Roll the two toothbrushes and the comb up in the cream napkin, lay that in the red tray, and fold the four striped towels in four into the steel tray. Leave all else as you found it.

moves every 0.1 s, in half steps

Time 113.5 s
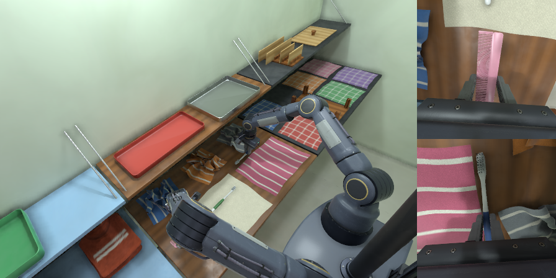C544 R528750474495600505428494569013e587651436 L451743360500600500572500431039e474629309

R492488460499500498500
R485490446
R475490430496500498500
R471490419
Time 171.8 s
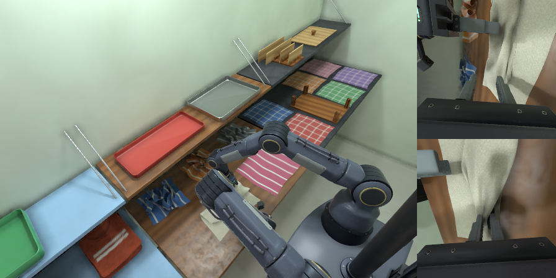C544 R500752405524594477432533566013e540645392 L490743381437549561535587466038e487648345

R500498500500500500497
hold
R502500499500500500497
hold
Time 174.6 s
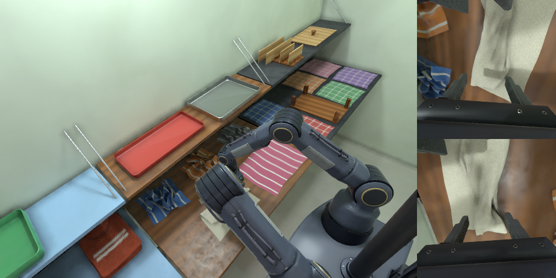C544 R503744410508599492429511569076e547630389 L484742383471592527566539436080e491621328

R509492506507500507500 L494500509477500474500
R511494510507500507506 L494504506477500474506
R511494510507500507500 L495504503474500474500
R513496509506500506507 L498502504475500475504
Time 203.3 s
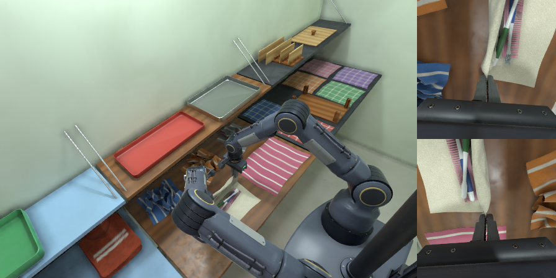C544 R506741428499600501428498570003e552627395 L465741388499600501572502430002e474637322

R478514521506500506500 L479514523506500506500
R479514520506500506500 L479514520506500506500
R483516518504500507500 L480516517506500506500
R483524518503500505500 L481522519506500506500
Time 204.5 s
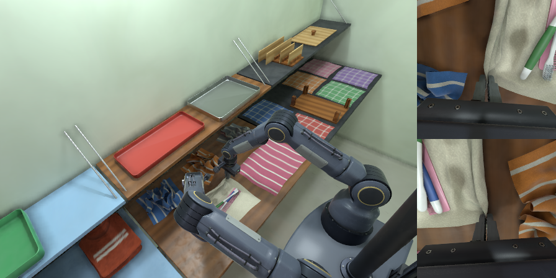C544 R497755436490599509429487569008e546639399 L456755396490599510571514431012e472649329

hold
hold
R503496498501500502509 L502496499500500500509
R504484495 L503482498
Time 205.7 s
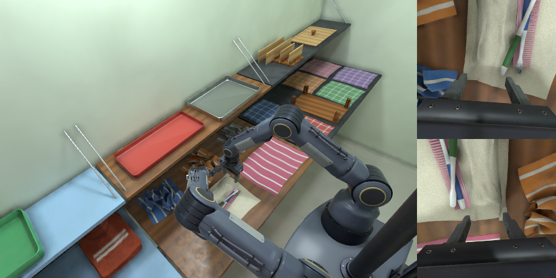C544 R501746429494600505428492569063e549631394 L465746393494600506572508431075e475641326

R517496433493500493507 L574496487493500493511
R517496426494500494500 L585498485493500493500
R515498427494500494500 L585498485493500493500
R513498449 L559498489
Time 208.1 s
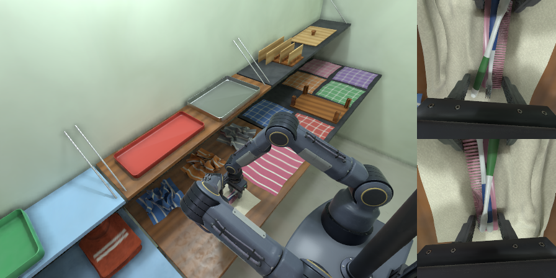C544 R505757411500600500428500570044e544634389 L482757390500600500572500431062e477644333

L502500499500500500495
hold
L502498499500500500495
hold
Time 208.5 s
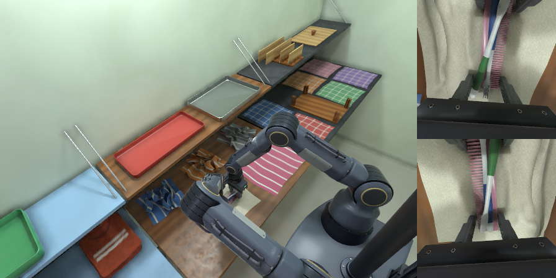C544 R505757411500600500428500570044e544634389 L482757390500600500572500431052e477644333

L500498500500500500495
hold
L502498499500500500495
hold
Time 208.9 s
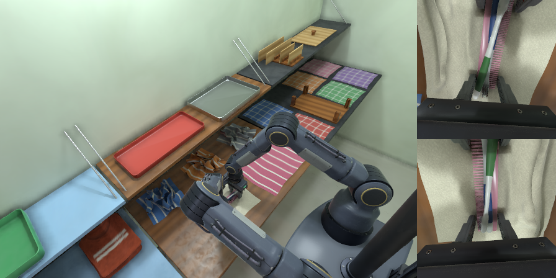C544 R505757411500600500428500570044e544634389 L482757390500600500572500431042e477644333

hold
hold
hold
R502498499500500500509 L502498499500500500510
R502494499 L502494499
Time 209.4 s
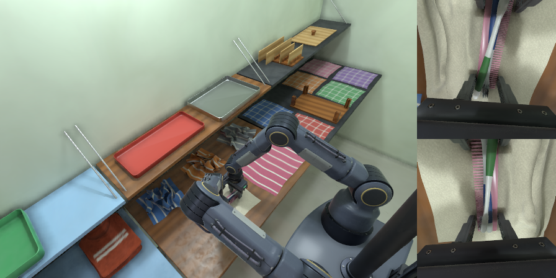C544 R505757411501600500428500570044e544634389 L482757390500600500572500431044e477644333

R502478499 L502478499
R502464499e511478491 L502464499e499484487
R502456499e514474489 L503458498e499480484
R507462496500500500493e514476489 L504462495500500500493e502480485
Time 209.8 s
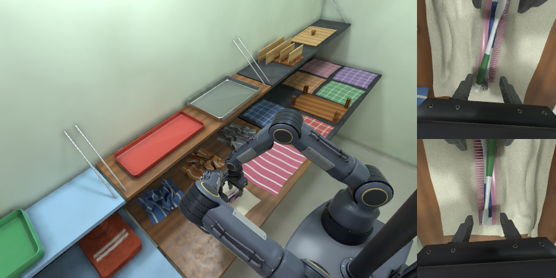C544 R505750411500600500428500570053e546630388 L482751389500600500572500431052e477641331

R516474488 L512474485e503480486
R528488478500500500486 L521486470500500500487e502478485
R543496464 L531496452e503474482
R552498455500500500486 L538498443500500500493e506470480
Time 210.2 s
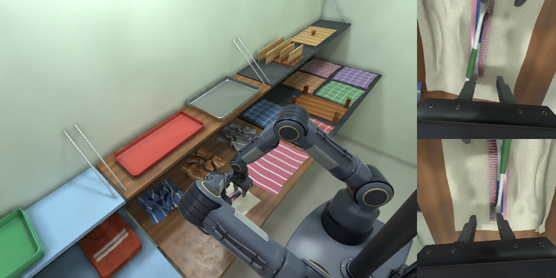C544 R512748405500600500428500570032e549624385 L486748382500600500572500431033e478635327

R551498454 L540498444e508472483
R544498461 L534498453e509478487
R532504473 L525504468e505490497
R522514482 L519514481e503502505
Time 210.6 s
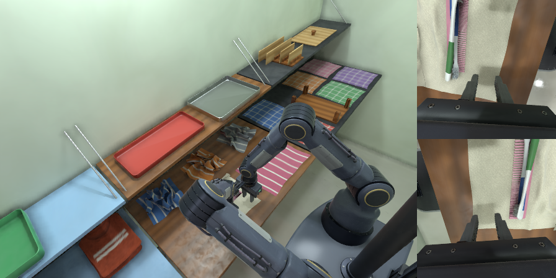C544 R520749398500600500428500570032e551620381 L492749374500600500572500431032e480630324

R513524490 L514524489e500512514
R509530492 L509530492498500501497e498516515
R505520497 L505518497
L503508498
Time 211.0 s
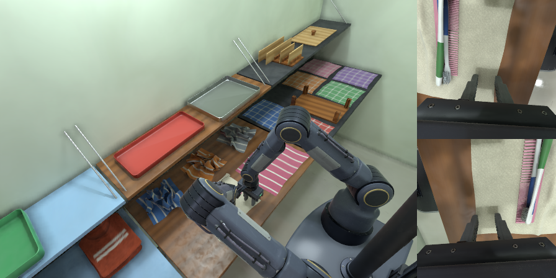C544 R521754397501600500428500570032e549623382 L494753373500600500572500431032e480633327

L502498499
hold
hold
hold
R501504494 L497506492
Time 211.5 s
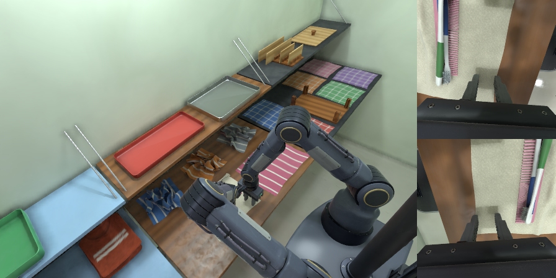C544 R521753397500600500428500570032e549623382 L494753373500600500572500431029e480633327

R501512490 L494512487
R501514490 L496514486
R500512493 L497512492
R501510497 L500510496
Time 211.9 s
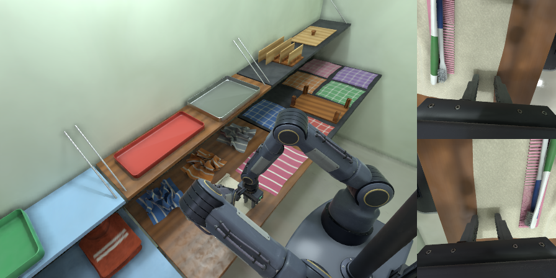C544 R521756395501600500428500570032e547625382 L493756370500600500572500431029e479634327

R502510499 L501510497
R502508499 L502508499
R502504499500500500493 L502504499500500500495
R500502500 L501500502
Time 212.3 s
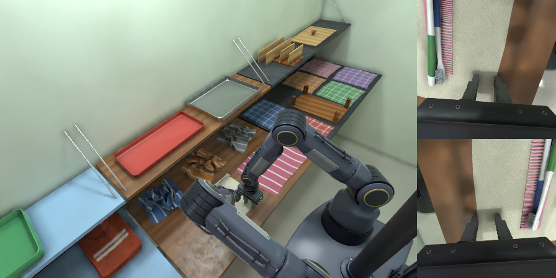C544 R521758395500600500428500570030e547626382 L493758370500600500572500431029e479635328

R498502501500500500490 L499502503503500501490
R499502503500500500494 L498502504
R498502504500500500490 L497502502500500500490
R498502504 L497502502
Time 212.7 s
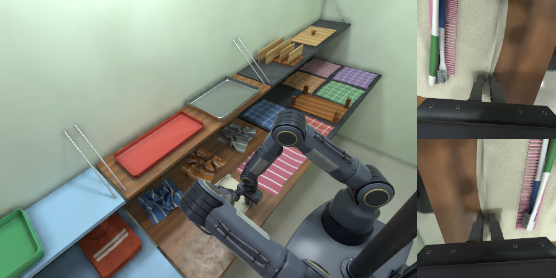C544 R520758396501600500428500570012e546626382 L492758371500600500572500431013e479635328

R498502504500500500496 L497502502500500500495
R498502504 L495502503
R498502504 L496502505500500500495
R498502504 L496502505
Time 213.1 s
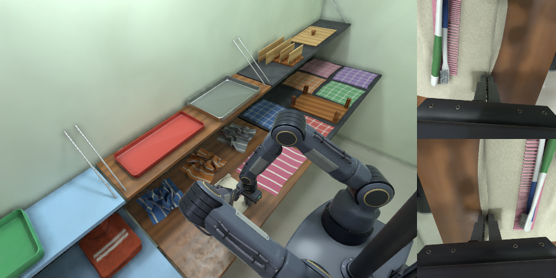C544 R519758397501600500428501570007e546627383 L491758372500600500572500430002e478636327

R498502504 L497502502
R498502504 L497502502
R498502504
R498502504 L499502503
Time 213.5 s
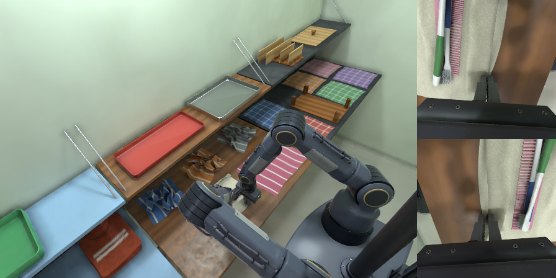C544 R518758397501600500428501570007e546627383 L491758372500600500572500431002e478636327

L499502503
hold
L500502500
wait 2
R499496503 L498496501
R499490503497500499500 L498490501499500498500
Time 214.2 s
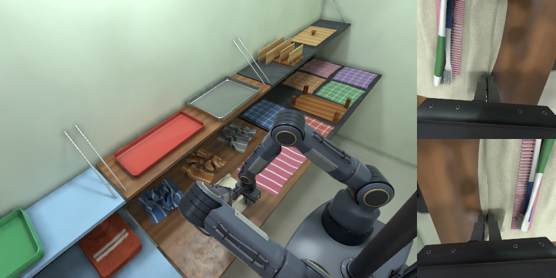C544 R518757398501600500428501570007e546627383 L490758373500600500572500430002e478636327

R498484504496500498495 L499484503496500498500
R498482501495500496500 L499480503495500496500
R497482502497500495500 L496480505495500496500
R496482505494500494500 L494482506494500494500
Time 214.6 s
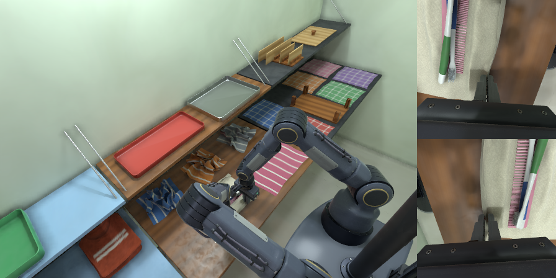C544 R518755398503600497428504570006e548626384 L490755373503600497572496431002e477636325

R494480509493500493500 L494482506493500493500
R492480510493500493500 L494482506493500493500
R491482508493500493500 L493482507494500494500
R491482508493500493500 L491482508493500493500
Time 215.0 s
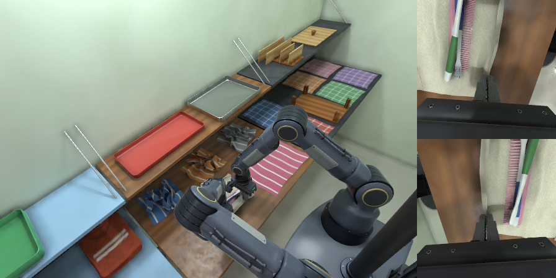C544 R516751400508599493429511569002e549626387 L488751375507599493572490431002e475637324

R492484510493500493500 L492484510493500493500
R490486511493500493500 L490484511492500491500
R489486512493500493500 L490486511493500493500
R487488513493500493500 L489488512493500493500
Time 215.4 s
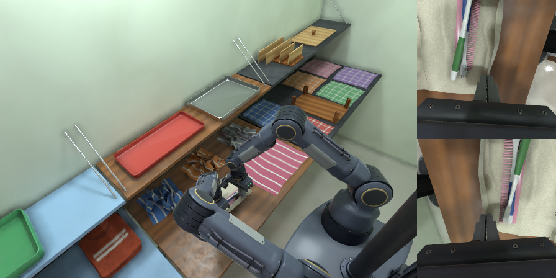C544 R513748402514598487430519568002e548628389 L485748377514598487571481432002e474640324

R487490513492500491500 L487490513493500493500
R487494513492500491500 L487492513492500491500
R487496513491500494500 L487496513492500491500
R488498515491500494500 L487498513493500493500
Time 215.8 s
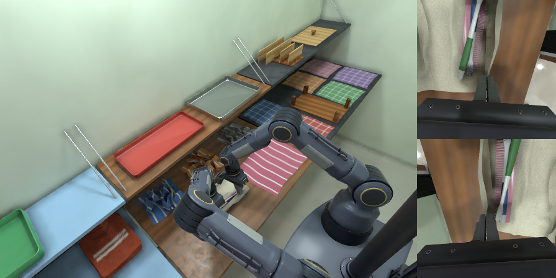C544 R510746405519596481431527567002e547632392 L482746380520596482569473433002e473644327

R487498513494500494500 L487500513494500494500
R485500514494500494500 L487498513494500494500
R487500513493500493500 L487500513494500494500
R489500512493500493500 L489500512493500493500
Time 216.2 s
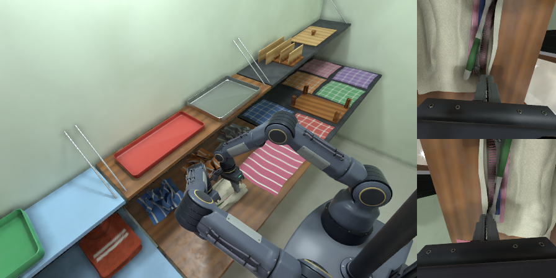C544 R507746408524594476432534565002e545638395 L479746383524594477568467434002e473649330

R489502512494500494500 L489502512494500494500
R491502508495500496500 L490502511495500496500
R492502510497500495500 L492502510495500496500
R493504507497500495500 L493504507495500496500
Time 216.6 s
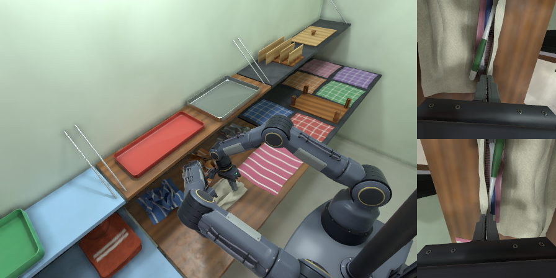C544 R505747411528592473434539564002e543644397 L477747386528592474566462436002e474654334

R491506508495500496500 L493506507495500496500
R493506507495500496500 L494506506495500496500
L498504504
hold
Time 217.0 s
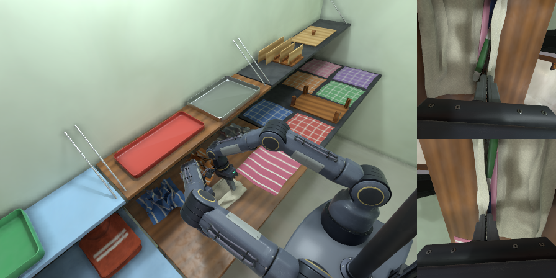C544 R503748412530591471435542563002e541649399 L475748387530591471565458437002e475658336

hold
R502500499
hold
hold
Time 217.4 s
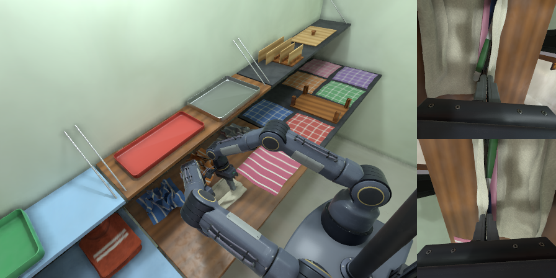C544 R503748412530591471435542563002e541649399 L475748387530591471565458437002e475658336

hold
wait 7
R500498500 L498498501
R498500504500500500514 L497500502500500500514
L499500503
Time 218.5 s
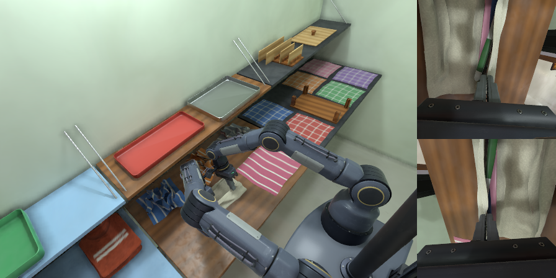C544 R503748413530591471435542563002e541650399 L475748387530591471565458437002e475659337

R500498500500500500519 L501498502500500500519
R498492501506500506500 L498492504506500506500
R493490507510500513524e501476487 L493490507511500510507
R485488514514500515500 L486488511513500513500
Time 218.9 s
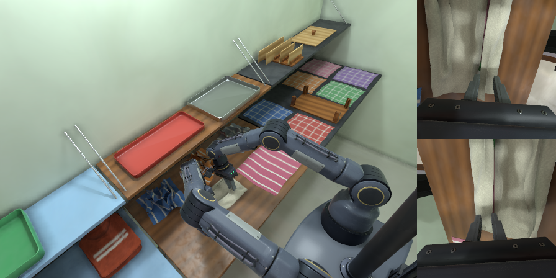C544 R502747414527593474433538564026e542647398 L474748388527593474567462436026e475657336

R481492519514500515503 L483490518514500515503
R480494529518500517500 L483494529517500520500
R481500538520500521503 L486498537521500522503
R479502542521500522500 L489502542521500522500
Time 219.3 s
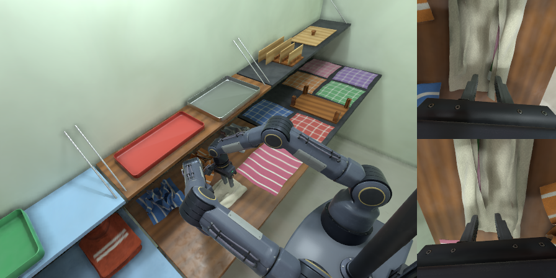C544 R497747419515598485430521568032e543642396 L470747394515598485570479432032e475652335

R478504540521500522500 L486504542521500522500
R476508534516500518500 L483510534515500517500
R475512528510500513500 L481512526512500511500
R477518524507500507500 L482518521510500508500
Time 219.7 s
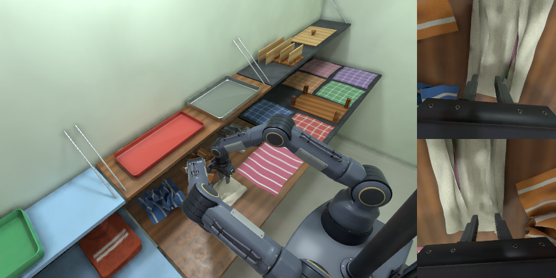C544 R492749427503600497428505569032e543642396 L467749401503600497572495431032e477651336

R481520519507500507500 L482520516507500507500
R490514511 L491514508
hold
L502498499
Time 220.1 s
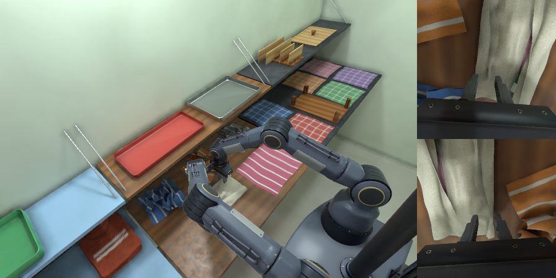C544 R489752430500600500428500570032e542645397 L465752404500600500572500430032e477653337

hold
hold
hold
L506482480
L512466462e488464465
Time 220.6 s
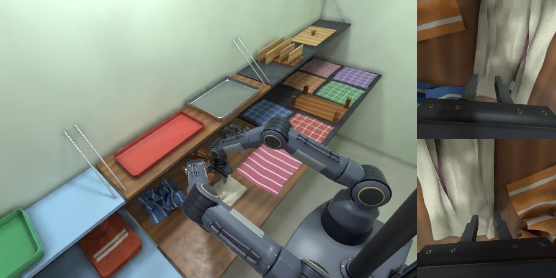C544 R489752430500600500428500570032e542644397 L465750401500600500572500431032e477651336

L515464453
L521476454
L527488452500500500500
L530496450
